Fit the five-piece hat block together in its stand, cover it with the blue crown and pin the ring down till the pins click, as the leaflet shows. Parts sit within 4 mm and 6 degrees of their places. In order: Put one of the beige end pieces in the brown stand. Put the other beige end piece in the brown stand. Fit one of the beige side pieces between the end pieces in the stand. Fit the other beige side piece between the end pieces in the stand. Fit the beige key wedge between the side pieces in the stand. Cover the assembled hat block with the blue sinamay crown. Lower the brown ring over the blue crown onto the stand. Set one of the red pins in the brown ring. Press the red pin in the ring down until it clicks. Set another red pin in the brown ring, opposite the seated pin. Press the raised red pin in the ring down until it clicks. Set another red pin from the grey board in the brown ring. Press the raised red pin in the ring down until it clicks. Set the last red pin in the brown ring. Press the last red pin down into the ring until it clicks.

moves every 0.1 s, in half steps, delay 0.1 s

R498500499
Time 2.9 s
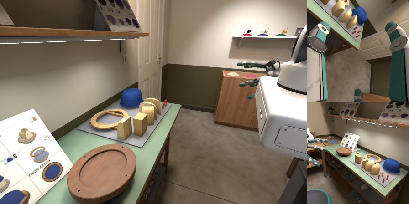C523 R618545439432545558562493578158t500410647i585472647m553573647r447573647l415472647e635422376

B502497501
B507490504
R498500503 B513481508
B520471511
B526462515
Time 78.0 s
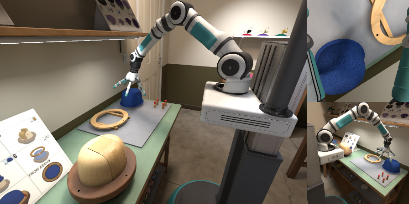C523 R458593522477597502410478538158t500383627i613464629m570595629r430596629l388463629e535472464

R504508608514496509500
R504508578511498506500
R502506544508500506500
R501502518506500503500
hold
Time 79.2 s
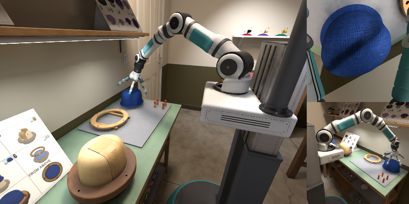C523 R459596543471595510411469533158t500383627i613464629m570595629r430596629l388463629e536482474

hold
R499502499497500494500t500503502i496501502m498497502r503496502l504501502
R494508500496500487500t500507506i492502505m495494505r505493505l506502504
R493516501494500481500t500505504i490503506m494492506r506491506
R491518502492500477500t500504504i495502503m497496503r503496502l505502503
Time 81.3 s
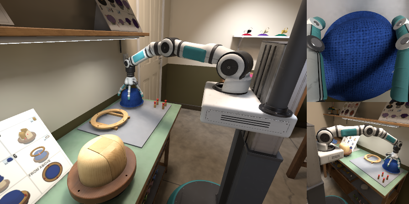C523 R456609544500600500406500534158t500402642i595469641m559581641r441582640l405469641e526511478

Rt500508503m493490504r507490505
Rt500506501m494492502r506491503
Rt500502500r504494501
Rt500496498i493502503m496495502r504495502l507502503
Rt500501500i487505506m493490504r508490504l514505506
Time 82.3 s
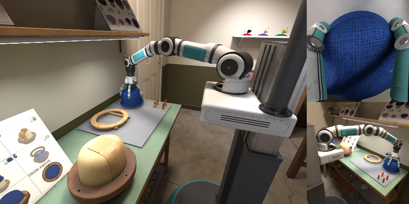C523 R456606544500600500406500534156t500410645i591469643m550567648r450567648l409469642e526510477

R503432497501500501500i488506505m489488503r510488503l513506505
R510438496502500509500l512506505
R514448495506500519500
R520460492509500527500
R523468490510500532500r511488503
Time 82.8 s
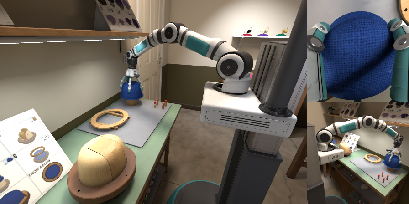C523 R457592544490599504407489534154t500411646i590470643m549567648r450567648l410470643e530493475

R527472491510500532500t500506502
R533472489510500532500i489505504
R555476482508500523500
R571478470505500514500
R563480450497502506500
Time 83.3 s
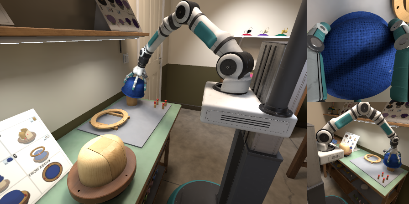C523 R467585541465593512413463532154t500411646i590470643m549566648r451567648l410470643e543470470

R543484425490502498500l511505505
R514484400486502494500
R495482382483502491500
R487482373485502489500r510489503l512505505
R486482372485502489500
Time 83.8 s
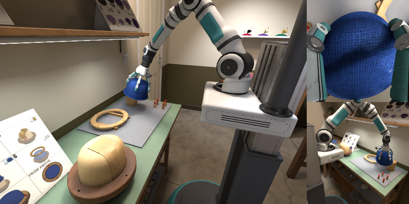C523 R474581519467594505413467537154t500411646i590470643m549567648r451566648l409469643e549457459

R486480372485502489500
R487480373486502488500
R487482373486502488500
R485482375489502488500
R485482375491500487500
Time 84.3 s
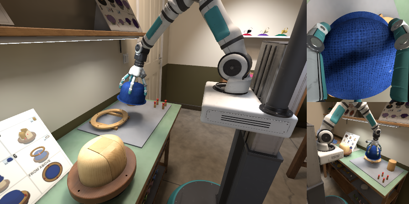C523 R470576481478597493411482542154t500411646i590470643m549567648r451566648l409469643e549450444

R487482373492500488500t500507502
R487482373495500488500
R487480373495500488500
R487480376498500489500
R488482375499498490500i488505505
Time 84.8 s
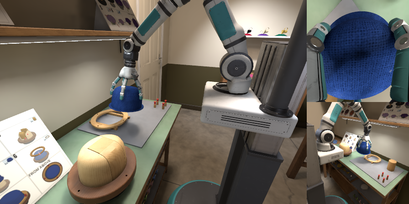C523 R466571447489599489410494544153t500411646i590470643m549567648r451567648l409469643e549446431

R487482373499498490500
R488482375500498492500
R487482376502498493500
R488480375503498494500
R488480375503498497500
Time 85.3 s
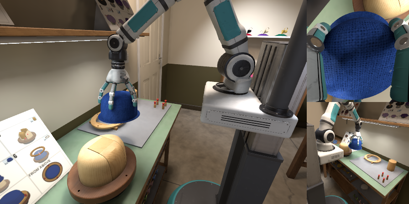C523 R462567413497600492409501542153t500411646i591469643m549567648r451567648l409469643e548446419

R488482375504498499500
R488482375504498499500
R490482376504498502500
R490482379503498503500
R492486388503498503500
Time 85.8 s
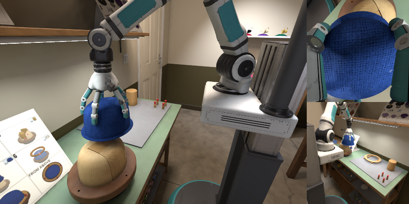C523 R458563379498600497409499541153t500411646i591469643m549567648r451567648l409469643e545448406

R492508415503500500500l512504504
R495534445503502497500
R498552474502502496500
R502552493500502497500
R504532502
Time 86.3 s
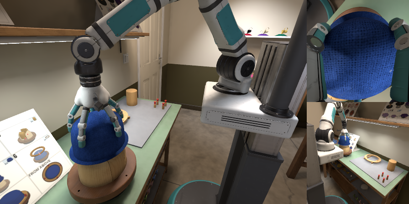C523 R456570362500600501409500542153t500411646i591469643m549567648r451567648l409469642e538455396

hold
hold
hold
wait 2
R503498503
R503498506
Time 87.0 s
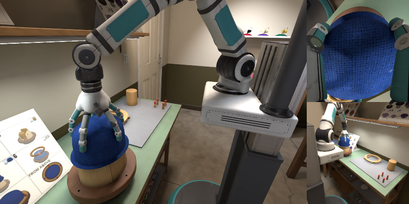C523 R456573362500600500409500542153t500411646i591469643m549567648r451567648l409469642e537456395

hold
hold
hold
R503518500
R501538501
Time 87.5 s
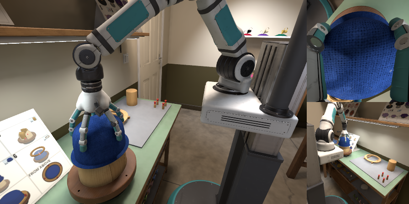C523 R456573362500600500409500542153t500411646i591469642m549567648r451567648l409469642e537456395

R501552501
R500556503
R503558503
R504554502i488504505m491488503
R503542500
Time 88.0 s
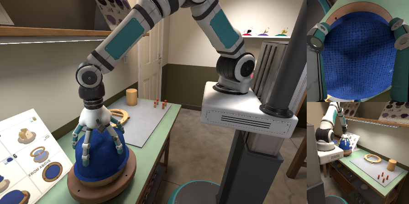C523 R456588362500600500409500542153t500411646i591469643m549567648r451566648l409469642e531462393

R503532500l513504505
R504526502
R504522502r509489503
R503516500t500508503
hold
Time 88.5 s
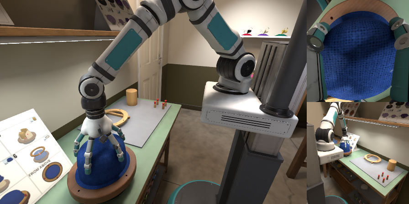C523 R456596362500600500409500541155t500411646i591468642m550567647r451567648l408469642e527466392

hold
R504502502
Rt500506502i491504504m492491503r507491503l510503505
Rt500502500i497501501m497497501r502497501l503501501
Rt500499500i501500500m500500501r500501500l500500499
Rm501500500l500500499
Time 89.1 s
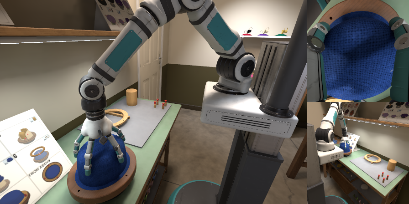C523 R456596362500600501409500541156t500410646i592468642m551568647r450567648l407469641e527466391

Ri501500500m500500501r500500501l499500500
Rt500499500i500500499r500500501l499500500
R501498501500500500500t500497499i502499498m501502500r498502500l497499498
Rt500492495i507498494m505508496r494508496l493498495
Rt500490494i512498492m509513492r491512492l489497493
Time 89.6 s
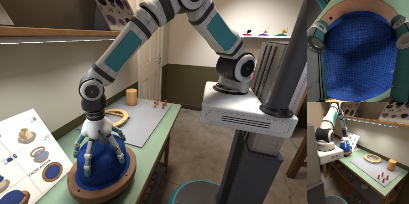C523 R456597362500600500409500542158t500408645i594467641m552570647r449570648l405468640e527466391

Rt500489492i513497491m509514490r491514490l485496491
Rt500490493i512498493m508512490r492512490l488497492
Ri506499496l492498495
Ri502500499l497500498
Ri498501501l500501500
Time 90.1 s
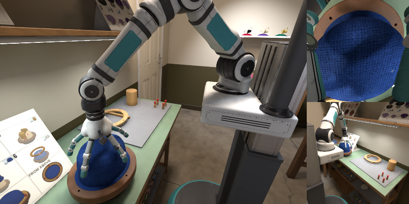C523 R456597362500600500409500542158t500392635i610464631m563586636r437586636l388463629e527466391

Rl503501502
Ri498501502l503501502
R504492502i498501501l503501502
R504470502i497501502l503501502
R503442500i496501502l503501502
R501412501l503501502
R503392506499502501500l503501502
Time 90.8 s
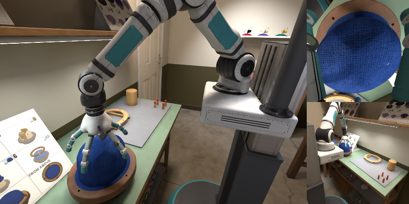C523 R456593362500600500409500542158t500392635i605466633m564587635r437587635l392465632e529463392

R502388520497512508500l504501502
R503402538495524513500
R501454575495538510500
R498510605496548504500
R496542617496554501500
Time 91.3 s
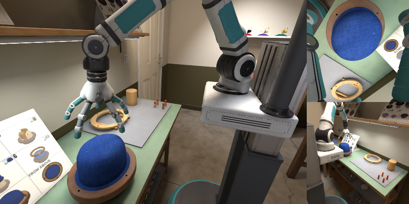C523 R456567368493600498415495553158t500392635i603467634m564587635r437587635l397467635e542450401

R496546617496556501500
R499546615497556503500
R499544612497556503500
R500542609498556504500
R500542609497556506500
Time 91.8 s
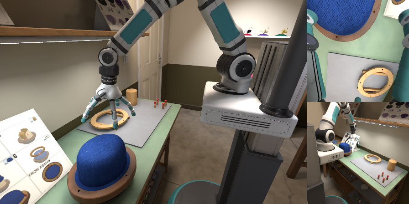C523 R454578399490599498452497588158t500392635i603467634m564587635r437587635l397467635e539451412

R498542608495554507500
R500544609497554508500
R498544610497556508500
R499544612497556508500
R498544616497554508500
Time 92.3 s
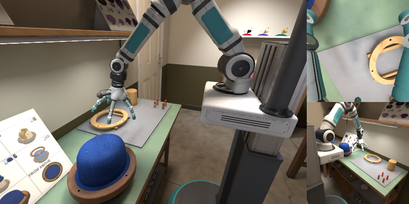C523 R453592431484599501508501600158t500392635i603467634m564587635r437587635l397467635e533456423

R499544615498552510500
R498544610498548510500
R499540599498542510500
R498530572500530508500
R501520543501518507500
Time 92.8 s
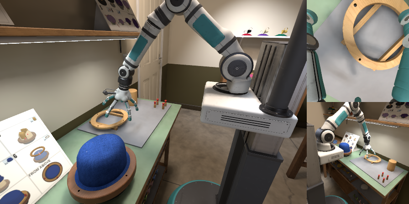C523 R452604461478597506552506585158t500392635i603467634m564587635r437587635l397467635e527464437

R502508517
hold
hold
R501498501500500500500
hold
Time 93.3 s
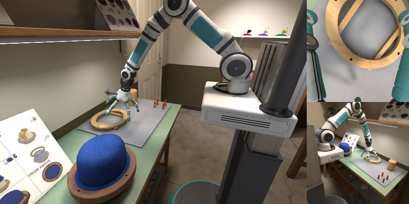C523 R452607467476597509559508581158t500392635i603467634m564587635r437587635l397467635e526466440

Rt500490493i495502505m503505497r503496505l505502505
Ri486505508r509488508l514505508
Ri486505508r509488508l514505508
Ri485505507m503504497r509487507l515505507
R503498500i485505506r509487506l515505506
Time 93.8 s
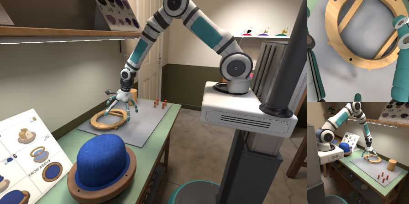C523 R452607467476597508559508580158t500383629i596469640m566592632r441581640l405469640e526466440

Ri485505505r509487505l515505505
Ri484505505r510487505l516505505
Ri484505504r510487504l516505504
Ri484505503r510487503l516505503
Ri484505502r510486502l516505502
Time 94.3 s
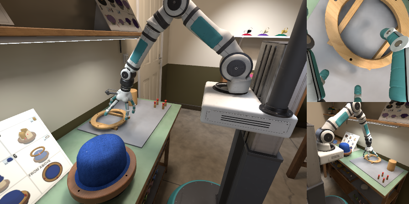C523 R452607467476597508559508580158t500382628i572477649m569595629r456561649l428477649e526466440

Ri484505501r509488501l515505501
Ri484505500r507490500l512504500
Ri486504500r505493499l509503499
R503510500i487504500r503495499l506502499
R501532499500502500500i488504500r503496498l505501498
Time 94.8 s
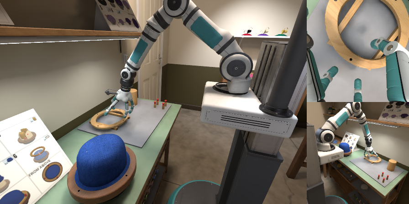C523 R452607467476597508559508580158t500382628i549484650m569595629r468544651l449484650e526466440

R500546497500504500500i488504499r503496498l505501498
R500550497i488504499r503496498l504501498
R501544499500502503500i488504498r503496498l504501498
R503536500i489504498
R503530500i489504498
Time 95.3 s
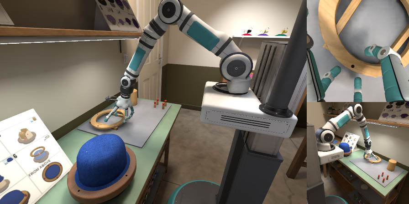C523 R451617466476597509560508579158t500382628i534489650m569595629r472539648l455485648e521473441

R503528500500500500500i491503498
R503520500
R501508501
hold
Rl500501500
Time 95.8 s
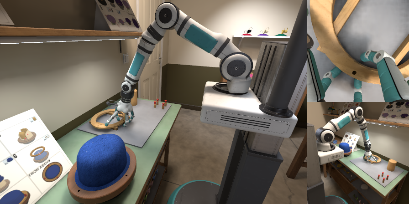C523 R452624466476597509561508579158t500382628i521494647m569595630r474536647l457486647e518477442

hold
Ri492502499
Ri488504494
Ri487504494
Ri487504492r499501499
Ri488504493
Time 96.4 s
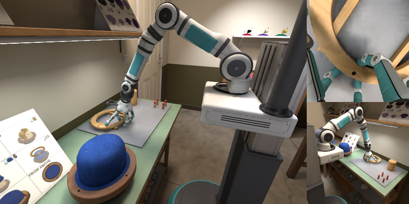C523 R452624466476597509561508579158t500382628i510497643m569595630r474536647l457486647e518477442

Ri488504492
Ri489504492l499500500
Ri489503492r501499501l499499501
Ri490503493r502498502
Ri491502494r503498502l499498501
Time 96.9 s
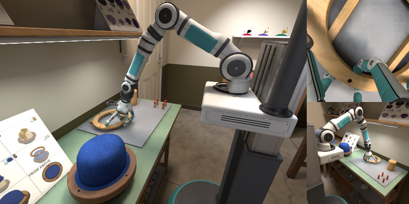C523 R452625466476597509561508579158t500382628i498501635m569595630r472537646l457487646e518477442

Ri492502495r504497502
Ri492502496r505498501l500499500
Ri494502497r505498500l501500500
R501500499501500504500
R503498500502500511500
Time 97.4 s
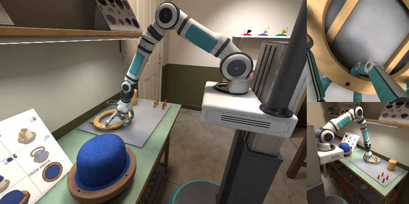C523 R452624466476597509561508579158t500382628i491502633m569595630r473536648l456485647e518477442

R506496500508500520500
R509494498509500527500
R509492495510500532500i505500500r499501498l502502499
R509492498513500532500i507500502r496502498l502502499
R511492498514500533500r494503498l503502499
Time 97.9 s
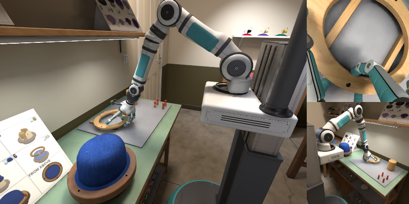C523 R452623466459590515559514579158t500382628i492502634m569595630r475536647l457486647e520474442

R513490496513500535500i504500500r497502499l502500499
R513488496513500535500i498500499r500500501l501499500
R513490496511500533500i496500498r502499501l500498500
R513490496511500533500r502498501l498497501
R511490498510500532500l497496501
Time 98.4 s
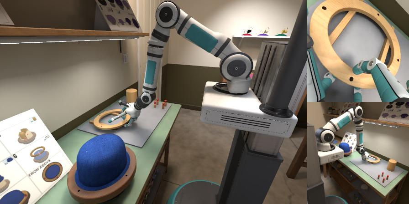C523 R455620465432569525553522582158t500382628i495502634m569595630r472537646l458486646e518476442

R510492499509500527500r501499500l497497502
R510494499508498520500l498499501
R507494499507498513500l500502500
Rr502500500l502503499
R503498500500500503500
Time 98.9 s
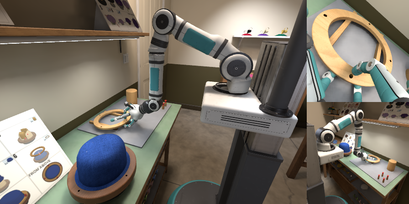C523 R456618465421553529548526584158t500382628i494502633m569595630r473536647l455485648e515483443

Rr503499500
R501498501r503499500
Ri494502493r501499500
hold
Ri495502493r499499499l501500500
Ri497501494r499498499
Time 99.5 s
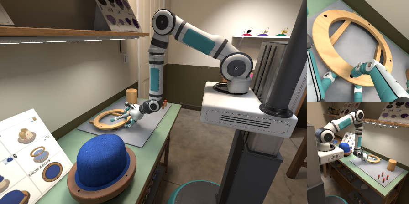C523 R456618465420553529548527584158t500382628i490503629m569595630r474536647l457486647e515483443

hold
Rr500499499
Rr501500500
Rr502501500
Rr502502501
Rr503503501
hold
Rr502501501
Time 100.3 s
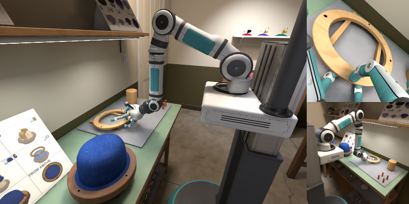C523 R456618465420553529548526584158t500382628i487504623m569595630r474537647l457486647e515483443

Rr501498500
Rr502493502l506502502
Rr500492502
Rr499491502l506502502
Rr501492501l507502501
Rr507492499l507501501
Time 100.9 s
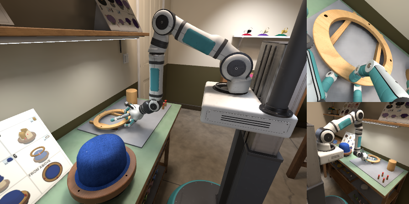C523 R456618465420553529548526584158t500382628i487504623m569595630r474532649l461488649e515483443

Rr510492498l508501501
Rr510492497l508501500
Ri498500499r512491496
Ri497500497r514491495
Ri495501496l505500499
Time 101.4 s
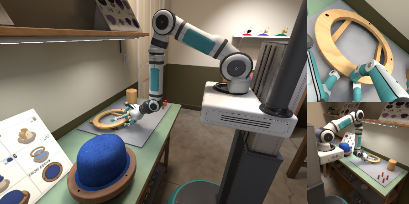C523 R456618465420553529548526584158t500382628i488504624m569595630r478526650l466489651e515483443

Ri494502495r513492495
Ri493503494
hold
R503490500
R503480500501500501500
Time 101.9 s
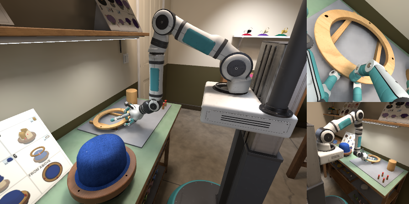C523 R456618465420553529548526584158t500382628i488504624m569595630r479526650l465489651e515483443

R503468500501500504500
R503460500501500504500
R503452500503500506500
R503446500503500506500
R503446500
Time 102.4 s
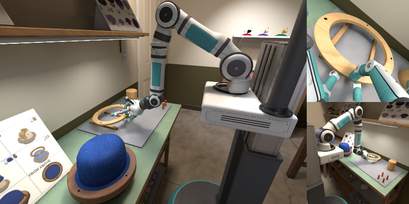C523 R456610464419551529547527584158t500382628i488504624m569595630r479526650l464490651e519476442

R504450502501500504500
R504464502
hold
hold
hold
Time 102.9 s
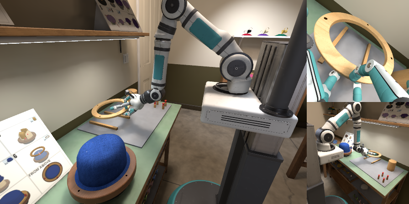C523 R457600464418549530547527584158t500382628i488504624m569595630r479526650l464490651e524468440

hold
R505488482500502503500
R507478461
R510470442
R511466433501502501500
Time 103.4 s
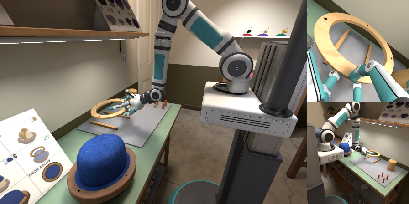C523 R457597459418549531547527584158t500382628i488504624m569595630r479526650l464490651e524467436

R515464421
R516460414501502501500
R515458413501504501500
R516460414
R518462413499502501500
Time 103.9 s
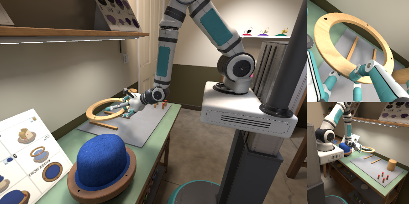C523 R460587437419548533550527583158t500382628i488504624m569595630r479526650l464490651e530458418

R519462414499502501500
R519462414501502501500
R519464414501504501500
R519466412
R521468410499502501500
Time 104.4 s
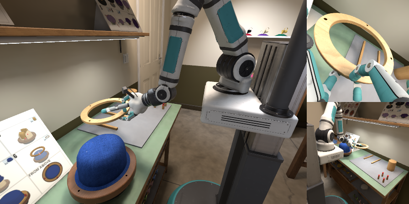C523 R465578413420548535552527581158t500382628i488504624m569595630r479526650l464490651e542450402

R521470410499502501500
R521474410501504501500
R521478410501504501500
R522482409
R522486409500504500500
